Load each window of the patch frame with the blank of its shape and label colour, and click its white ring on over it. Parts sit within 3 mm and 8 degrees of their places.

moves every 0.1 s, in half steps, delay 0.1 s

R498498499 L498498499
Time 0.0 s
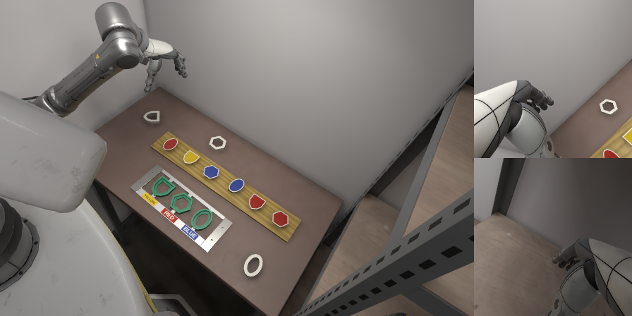C553 R628662277500600500571500570104t509490633i525612635m507613635r489613631e570643188 L463653424500600500429500430103t509510633i525388635m506387635r489387631e383655373

hold
Lr500511501
Lr499545493
Li501500500r499563468
Lr500552443
Lr500523450
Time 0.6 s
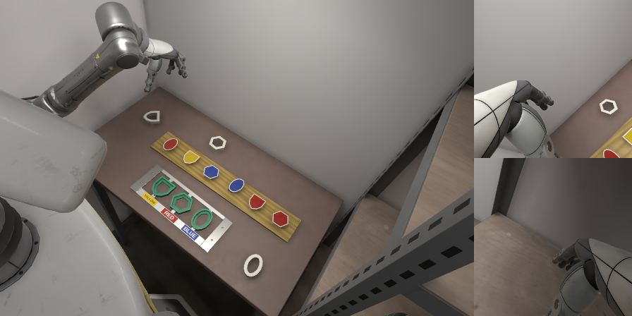C553 R628662277500600500571500570104t509490633i525612635m507613635r489613631e570643188 L463653424500600500429500430103t509510633i525388635m506387635r488419629e383655373

hold
Lr501500492
Lt500498501i500501500
L501506496t501494501i500504501m500504500
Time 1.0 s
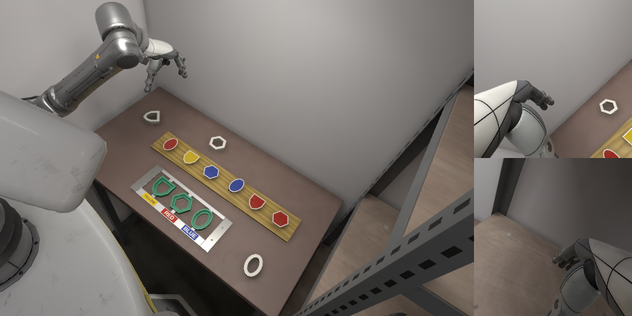C553 R628662277500600500571500570104t509490633i525612635m507613635r489613631e570643188 L463653424500600500429500430103t509510633i526388635m506387635r488456572e383655373

L504516488500498500500t501491501i500507501m500507500
L509530480500496500500t502490500i500510500m500510500
L516542474500496500500i500511500m500511500
L520554468500496500500i500509499m500511500
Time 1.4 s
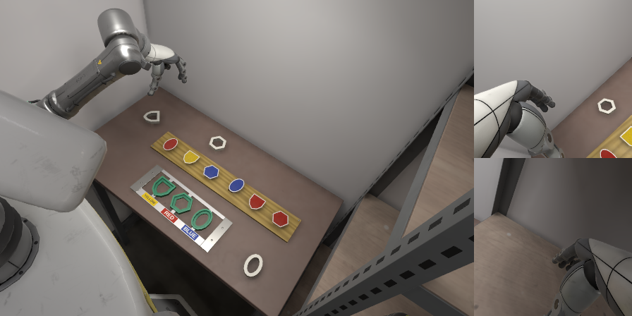C553 R628662277500600500571500570104t509490633i525612635m507613635r489613631e570643188 L464656422500600500430500429094t510504634i526394636m506393635r489457571e383658371

L522566462501494498500t500498499i500509500m500511500
L524574458501492498500t501495500i500504500m500505500
L527578455500492500500t501491500i500505500m500505500
L530580455500494500500t500499500i500501500m500501500
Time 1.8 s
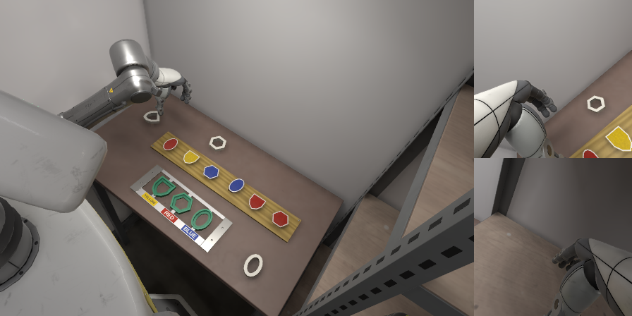C553 R628662277500600500571500570104t509490633i525612635m507613635r489613631e570643188 L469669415500600500433500426074t511497634i526407635m506407635r489457571e385665361

L530580455500494500500t500492500i500506500m500506499r500500499
L527578455500494500500t500499500i500502500m500502500r501500500
L524574458500494500500t501496500
L522566462500494500500t500494500i500503500m500503500
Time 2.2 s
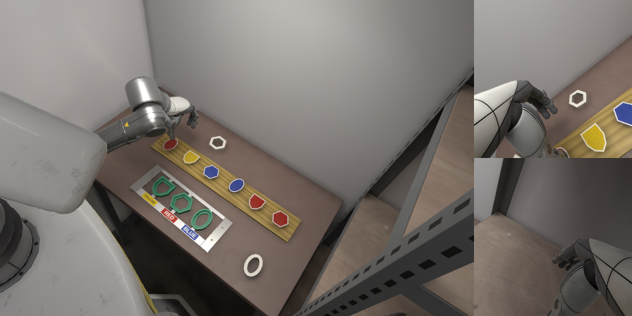C553 R628662277500600500571500570104t509490633i525612635m507613635r489613631e570643188 L476689405500600500437500422060t512489634i526412636m506412635r489457571e388673349

L518554468500494500500t501485499i499508500m500508499r500500497
L513540478501496498500t500499500i500501500m501500500r499500500
L509528484501496498500t499504500i500496500
L504516491m500495501r500500502
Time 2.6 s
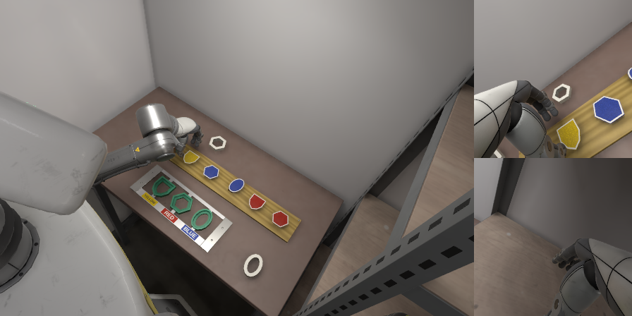C553 R628662277500600500571500570104t509490633i525612635m507613635r489613631e570643188 L480700398500600500440500420047t514480634i525417636m506417635r490457569e391678340

hold
hold
Lt500501500
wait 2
L496498499
hold
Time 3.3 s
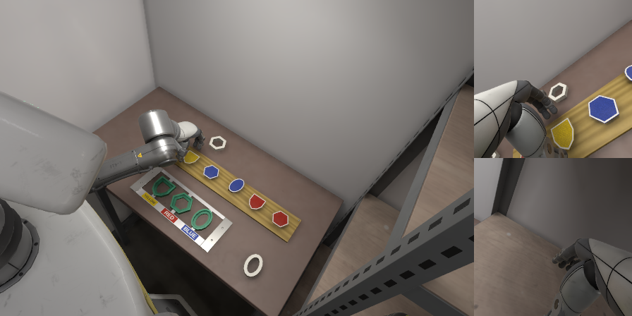C553 R628662277500600500571500570104t509490633i525612635m507613635r489613631e570643188 L482703397500600500441500419059t512487634i525411636m507412636r489457571e391679338

L496498499
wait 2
L497516500
L497534500
L498536499
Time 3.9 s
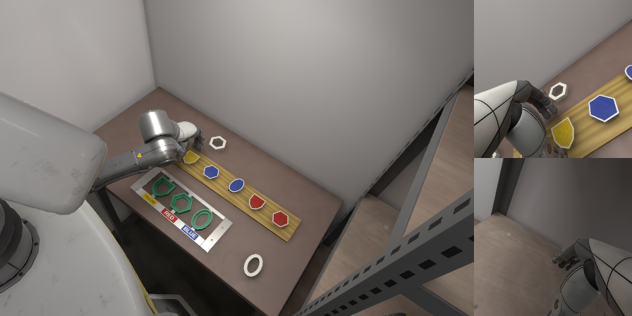C553 R628662277500600500571500570104t509490633i525612635m507613635r489613631e570643188 L481704397500600500441500419059t512487634i525411636m507412636r489457571e391679338

L500528500
L497516500
L497506500
hold
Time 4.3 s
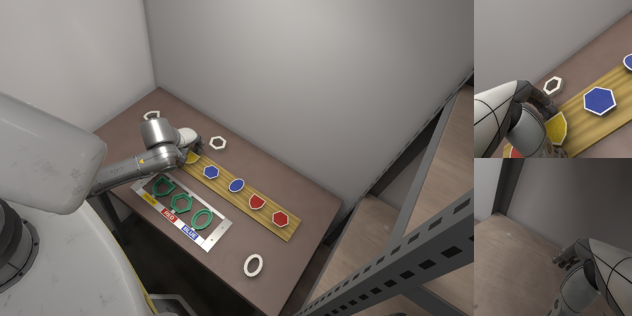C553 R628662277500600500571500570104t509490633i525612635m507613635r489613631e570643188 L481711397500600500441500419059t512487634i525411636m507412636r489457571e391679335

hold
Lt500498500i500502500m500502500
Lt501495500i500505500m500505500
Lm500505500
Lt501496500i500505500m500505500
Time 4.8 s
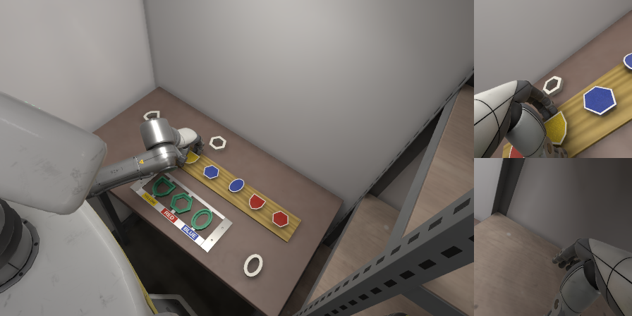C553 R628662277500600500571500570104t509490633i525612635m507613635r489613631e570643188 L481711397500600500441500419057t513486634i525412636m507413636r489457571e391679335

Lt500499500i500501500m500501500
Lt500499500r500500499
L498496499t500498500i500501500m500501500
L498484499
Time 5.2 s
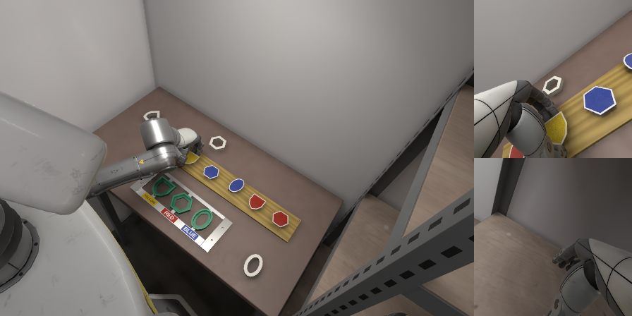C553 R628662277500600500571500570104t509490633i525612635m507613635r489613631e570643188 L481711397500600500441500419049t513483634i525417636m507417636r489457571e391679335

L495470497r500500499
L486460485
L478458469
L461468448500502500500
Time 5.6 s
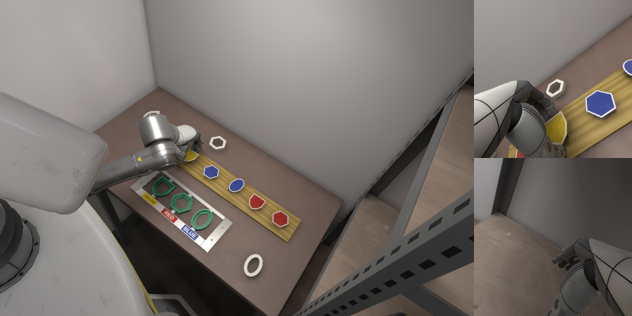C553 R628662277500600500571500570104t509490633i525612635m507613635r489613631e570643188 L481706396500600500441500419049t513482634i525417636m506417636r489457570e390679336

L448484429
L442496420497502500500
L445504422497504500500
L451510434500504500500e444482441
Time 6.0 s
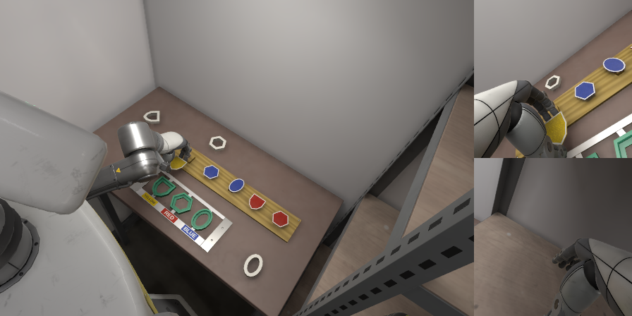C553 R628662277500600500571500570104t509490633i525612635m507613635r489613631e570643188 L471701382500600500440500420048t513482634i525417636m506418636r489457570e380678325

L461514448e454482450
L472512463
L481510475
L489506487499502502500
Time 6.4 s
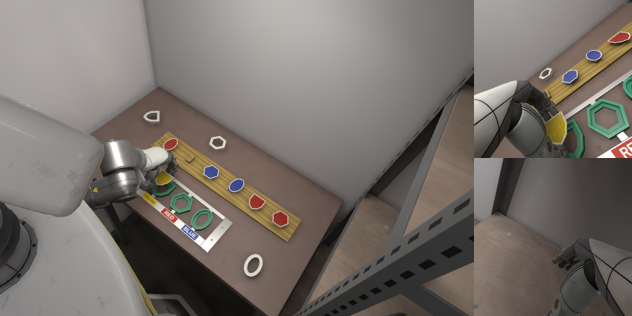C553 R628662277500600500571500570104t509490633i525612635m507613635r489613631e570643188 L462703370500600501439501421048t513482634i525417636m506418636r489457570e370674313

hold
hold
hold
hold
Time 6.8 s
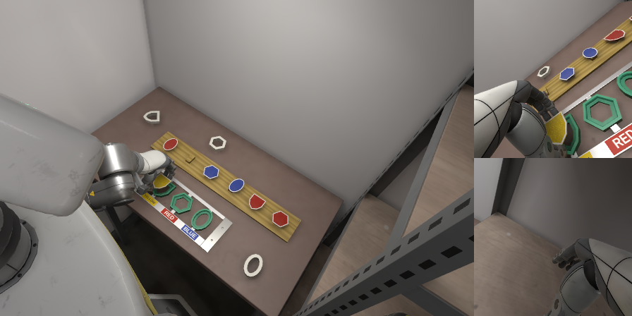C553 R628662277500600500571500570104t509490633i525612635m507613635r489613631e570643188 L461704368499600500438500421048t513482634i525417636m506418636r489457570e369674312

L497516500500504500500
L497532500500506500500
L496534502500504500500
L497524500
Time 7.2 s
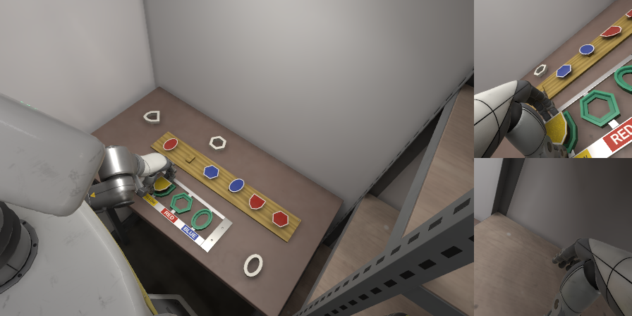C553 R628662277500600500571500570104t509490633i525612635m507613635r489613631e570643188 L461708368499600500436500423048t513482634i525417636m506418636r489457570e368673311

L497512500
hold
hold
hold
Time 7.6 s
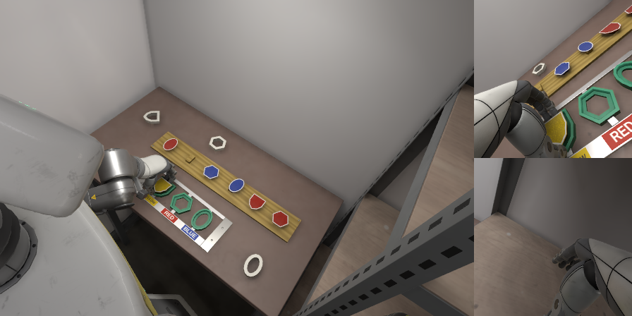C553 R628662277500600500571500570104t509490633i525612635m507613635r489613631e570643188 L461710368500600501436500423048t513482634i525417635m506418636r489457570e367673311

L498506499t500499500
L500506497t500499500
Lt500501500i500499500m500499500
L498504496i500498500m500498500
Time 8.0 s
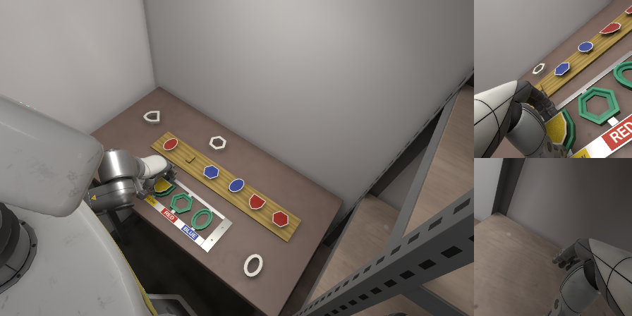C553 R628662277500600500571500570104t509490633i525612635m507613635r489613631e570643188 L462711368500600501436501423048t513482634i525418635m506418635r489457570e367673310

L497502498t500502500
L498496499i500497500m500497500
L498484499t499505500i501493500m500493500
L502470501500502500500t499507500i501492500m500491500r500500501
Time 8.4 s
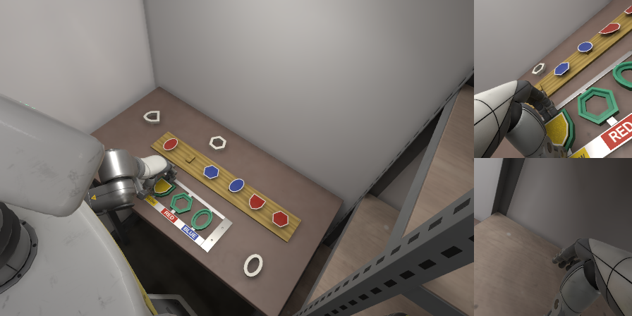C553 R628662277500600500571500570104t509490633i525612635m507613635r489613631e570643188 L461710368500600501436500423052t513484634i525416635m506416635r489457570e367673310

L516458502t499505500m500494500
L535456503i500498500
L563468505498502499500r500500501
L586482507
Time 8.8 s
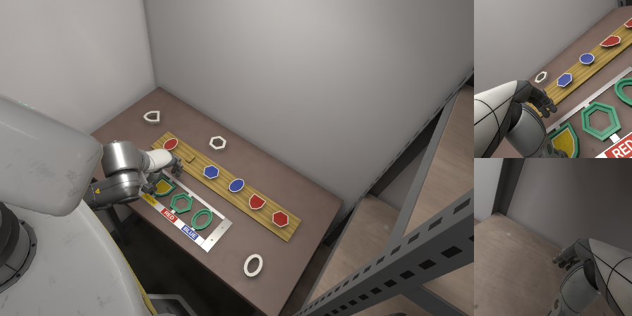C553 R628662277500600500571500570104t509490633i525612635m507613635r489613631e570643188 L467702369500600501435500424065t512490634i526408635m506408635r489457570e372675315

L599490506500502500500
L604494505500504500500
L604498505e600518542
L603502507501502498500
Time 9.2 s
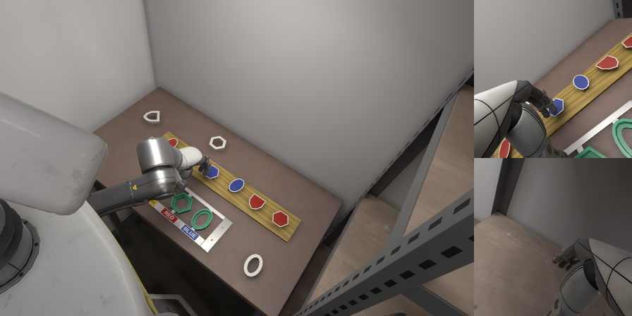C553 R628662277500600500571500570104t509490633i525612635m507613635r489613631e570643188 L490700370500600500434500425065t512490634i526408635m506408635r489457571e393682323

L599504506501504498500
L591504506e579498544
L579506507e560490554
L561506507500502497500e547490541
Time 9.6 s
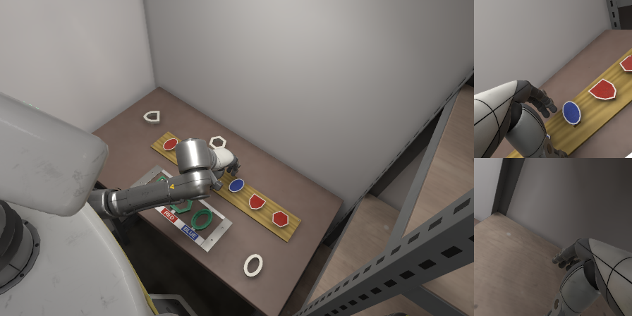C553 R628662277500600500571500570104t509490633i525612635m507613635r489613631e570643188 L511701371499600501432500426065t512490634i526408635m506408635r489457571e413683332

L542504503
L527502500
L513500499
hold
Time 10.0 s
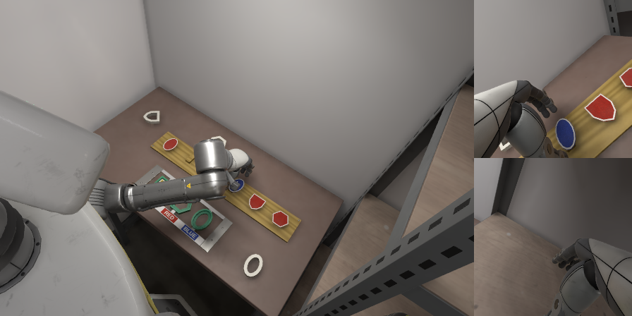C553 R628662277500600500571500570104t509490633i525612635m507613635r489613631e570643188 L520702372500600500432500427065t512490634i526408635m506408635r489457571e421682337

L496500502500502500500
hold
hold
L497516500
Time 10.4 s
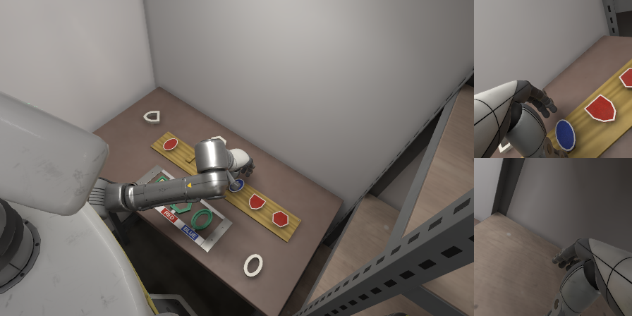C553 R628662277500600500571500570104t509490633i525612635m507613635r489613631e570643188 L520703372500600500431500428065t512490634i526408635m506408635r489457571e422682337

L498532499500502500500
L498534499
L497528500
L497516500
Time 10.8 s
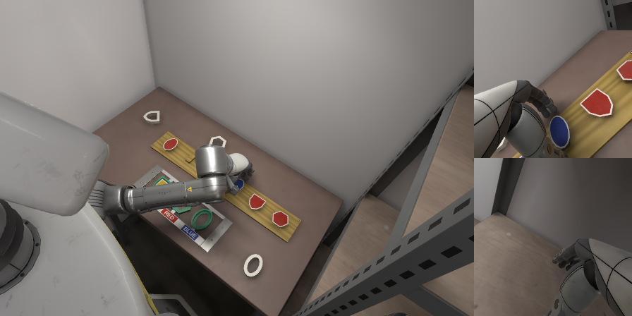C553 R628662277500600500571500570104t509490633i525612635m507613635r489613631e570643188 L520709372499600500430500428065t512490634i526408635m506408635r489457571e420682336

hold
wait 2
Lt500498500i500504500m500503500
Lt501496500i500505500m500505500
Li500505500
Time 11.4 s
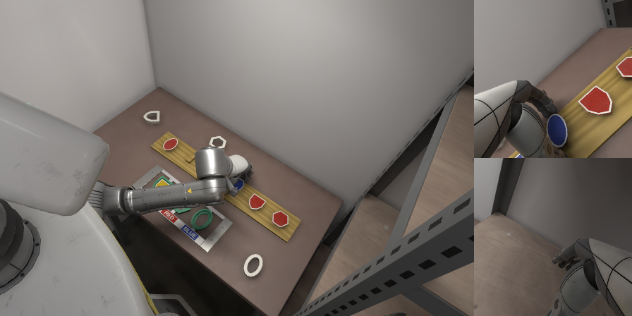C553 R628662277500600500571500570104t509490633i525612635m507613635r489613631e570643188 L520710372500600500430500428064t512490634i526409635m506409635r489457571e420683336

Lt501496500i500504500m500505500
Lt501496500
Lt500499500i500501500m501500500
L497492500r500500499
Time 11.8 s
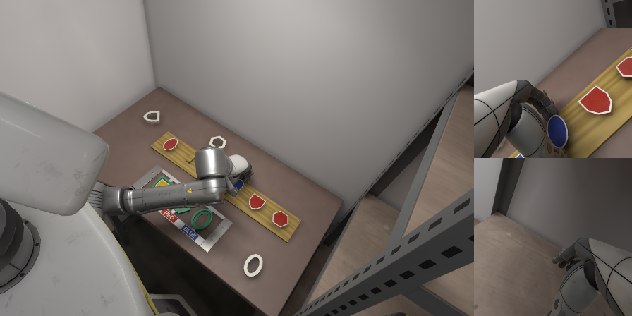C553 R628662277500600500571500570104t509490633i525612635m507613635r489613631e570643188 L520710372500600500430500428056t513486634i526414635m506414635r489457571e420683336

L496478499m500499500
L489468492i500501500m500501500
L477464477500498500500r500500499
L460472457500496500500
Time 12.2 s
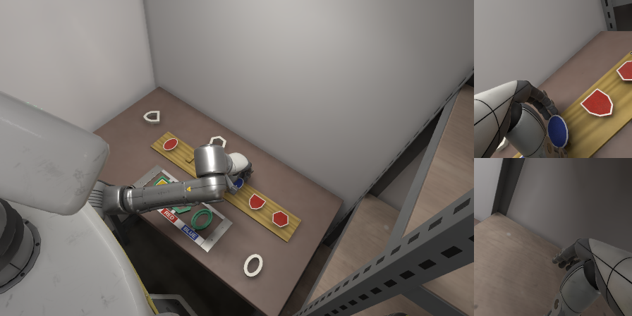C553 R628662277500600500571500570104t509490633i525612635m507613635r489613631e570643188 L520707372500600500430500428056t512486634i526414635m507414635r489457570e420682336

L444484441500494500500t500498500e458508458
L435494432500492500500e448508449
L432498427500492500500e441504456
L433502428499492502500e441502458
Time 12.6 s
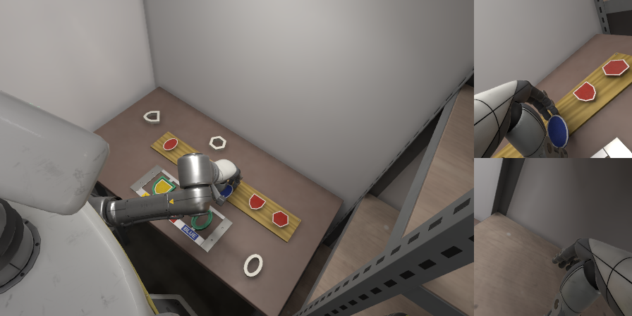C553 R628662277500600500571500570104t509490633i525612635m507613635r489613631e570643188 L509702360501600501434501425056t513486634i526414635m507414635r489457570e411684327

L439506435499492502500e445500454
L450516445499494502500
L464526460499496502500
L477530477
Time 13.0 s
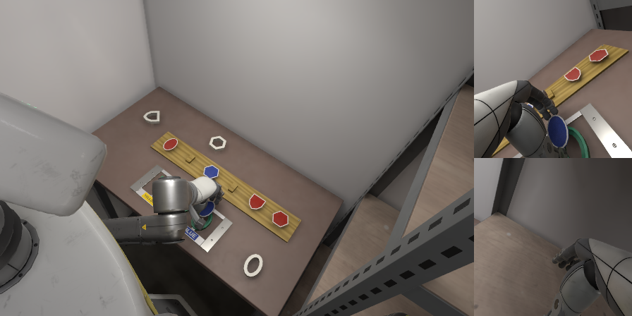C553 R628662277500600500571500570104t509490633i525612635m507613635r489613631e570643188 L498703347500600501437501422055t513486634i526414635m507414635r489457570e399684317

L490526490
L496516499
hold
L497502500
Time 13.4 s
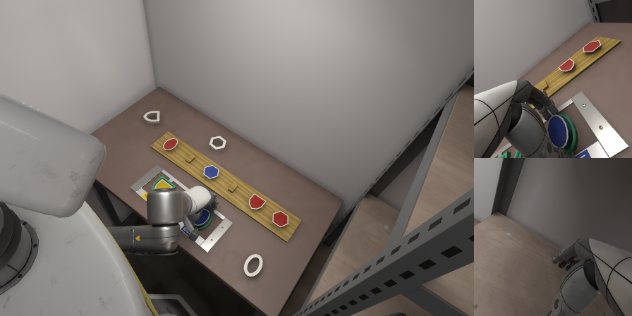C553 R628662277500600500571500570104t509490633i525612635m507613635r489613631e570643188 L494709343500600500438500421055t513486634i526414635m507414635r489457570e395683314

hold
hold
L499498502
L500498503500498500500
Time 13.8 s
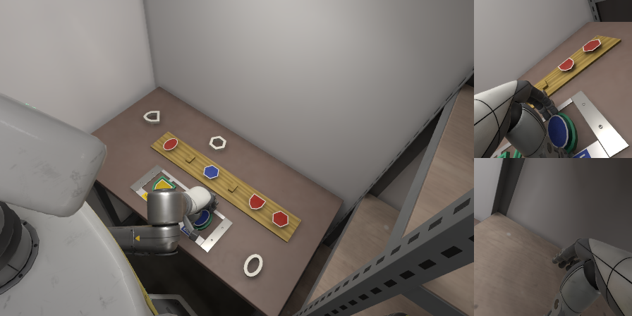C553 R628662277500600500571500570104t509490633i525612635m507613635r489613631e570643188 L494710343500600500438500421055t513486634i526414635m507414635r489457570e394683314

L502498501
hold
hold
hold
L497502500t500499500
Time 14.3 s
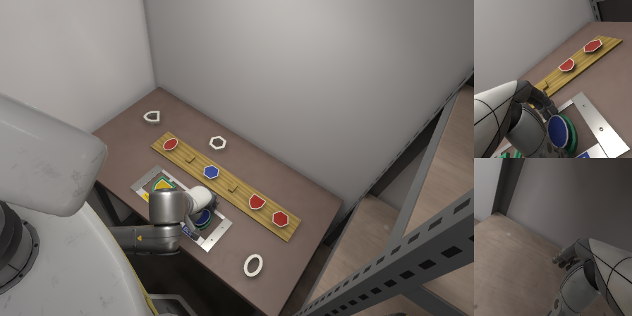C553 R628662277500600500571500570104t509490633i525612635m507613635r489613631e570643188 L495709343499600500439500421055t513486634i526414635m507414635r489457570e395684314

L497506500t500499500i500501500
Lt500501500i500499500m500499500
L497498500
L497494500t500502500i500498500m500498500
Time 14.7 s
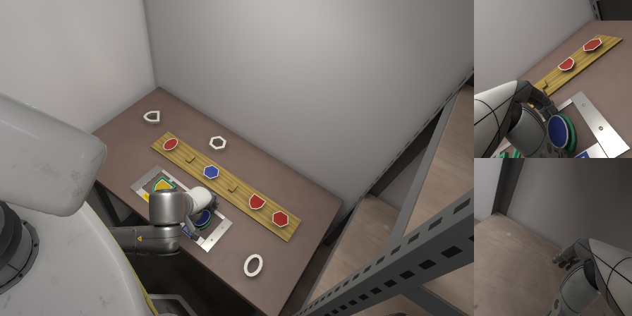C553 R628662277500600500571500570104t509490633i525612635m507613635r489613631e570643188 L495710343499600500439500421057t512487634i526414635m507414635r489457570e395683314

L497492500i500498500m500498500
L497482500t500502500i500496500m500496500r500500501
L500468500501502498500
L517460500501510498500r500500501
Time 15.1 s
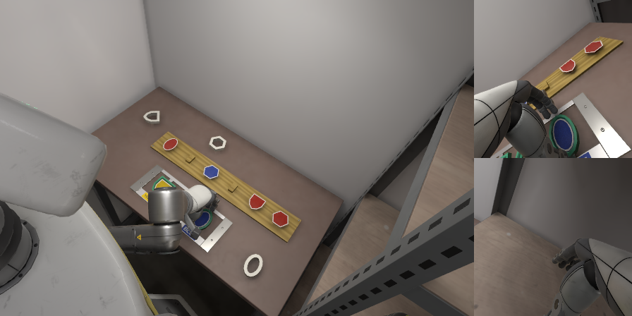C553 R628662277500600500571500570104t509490633i525612635m507613635r489613631e570643188 L495707343500600500439500421062t512488634i526410635m507411635r489457570e396684314

L539462501500518500500r500500501e546506540
L566472500500528500500
L587486502500538500500
L599492502498546499500
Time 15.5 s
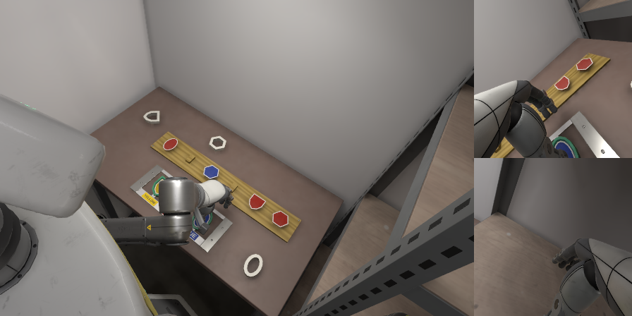C553 R628662277500600500571500570104t509490633i525612635m507613635r489613631e570643188 L506701343500600501427500432063t512489634i526409635m507409635r489457571e404685321

L602496501498548499500
L602498501498550499500
L602500501498552499500
L601502503500552497500
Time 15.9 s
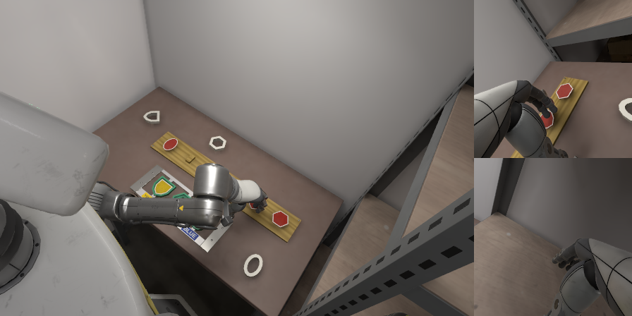C553 R628662277500600500571500570104t509490633i525612635m507613635r489613631e570643188 L528700344499600500407499463063t512489634i526409635m507409635r489457571e421682336

L594504503500550497500
L578506504498544496500
L562506502498538496500
L543504501500530497500
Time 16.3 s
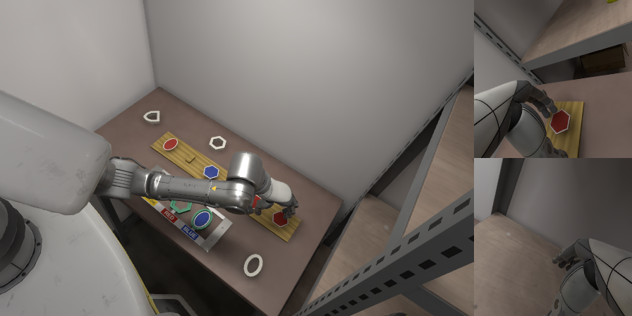C553 R628662277500600500571500570104t509490633i525612635m507613635r489613631e570643188 L546702344499600501400499494063t512489634i526409635m507409635r489457571e437675350

L527502500498522499500
L513500499
hold
hold
